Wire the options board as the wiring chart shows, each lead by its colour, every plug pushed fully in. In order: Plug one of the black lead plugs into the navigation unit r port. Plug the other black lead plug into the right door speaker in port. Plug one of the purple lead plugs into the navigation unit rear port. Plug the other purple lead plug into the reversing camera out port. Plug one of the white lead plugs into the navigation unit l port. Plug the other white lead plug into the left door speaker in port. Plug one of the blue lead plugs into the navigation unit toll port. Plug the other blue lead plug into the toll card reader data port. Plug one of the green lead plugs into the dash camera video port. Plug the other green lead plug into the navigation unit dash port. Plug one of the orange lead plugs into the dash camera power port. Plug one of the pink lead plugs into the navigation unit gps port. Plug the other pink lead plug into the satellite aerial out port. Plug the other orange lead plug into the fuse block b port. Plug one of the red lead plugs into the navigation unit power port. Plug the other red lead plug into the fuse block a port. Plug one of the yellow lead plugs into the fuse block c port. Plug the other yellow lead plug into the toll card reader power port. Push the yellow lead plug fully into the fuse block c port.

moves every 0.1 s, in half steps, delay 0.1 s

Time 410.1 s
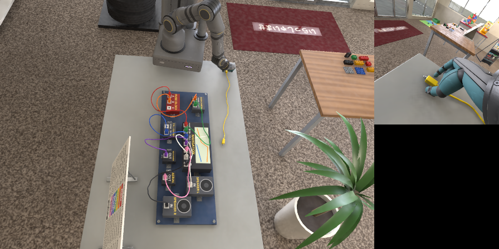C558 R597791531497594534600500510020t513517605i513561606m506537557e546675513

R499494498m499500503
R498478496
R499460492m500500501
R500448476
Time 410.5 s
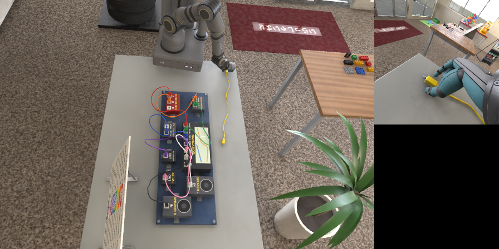C558 R597791531497594534600500510021t513516605i513562606m505537562e545675513

R503444462
R502450451
R503460453
R502472464
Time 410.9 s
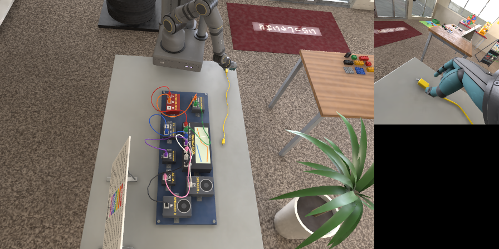C558 R598783527497594534600500510021t513516605i513562606m505537562e540670515

hold
hold
hold
hold
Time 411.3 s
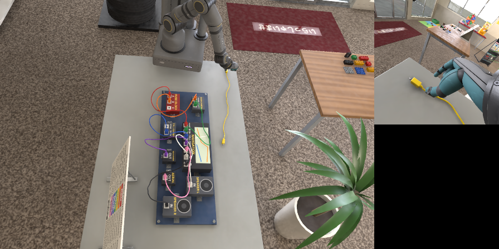C558 R598780522497594534600500510021t513516605i513562606m505537562e539668515

hold
R497500499
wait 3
R498490495513504501500t500503500i500497500
R498482490527506501500t500506499i500493499
R496486482545508502500t500502500i500498500
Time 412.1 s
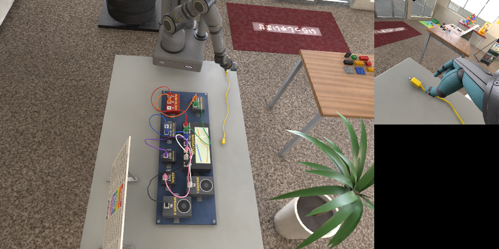C558 R598780522497594534600500510021t513516605i513562606m505537562e539669515

R497498477558510503500
R495512474570508504500i500501500
R495520469572506505500
R494524466568502505500
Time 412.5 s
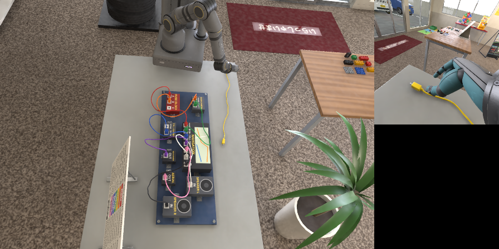C558 R598779520498582557600499505016t513519604i513559606m505537562e540674509

R492524466557500505500
R493520475538500503500
R494512485
hold
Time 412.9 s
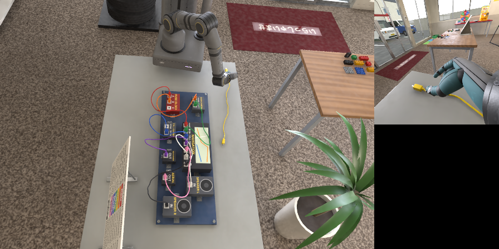C558 R597781516497560580600500504016t513519605i513559605m505537562e543687499

hold
hold
hold
hold
R498510525
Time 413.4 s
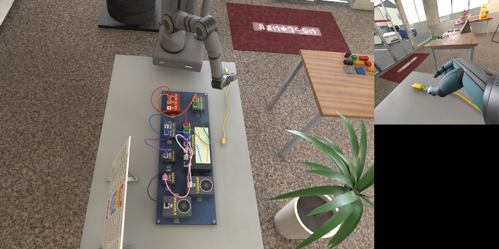C558 R597782516497557582600500504016t513519605i513559605m505537562e544689497

R496522550498500501500
R495534572
R495542577496502500500
R494544566
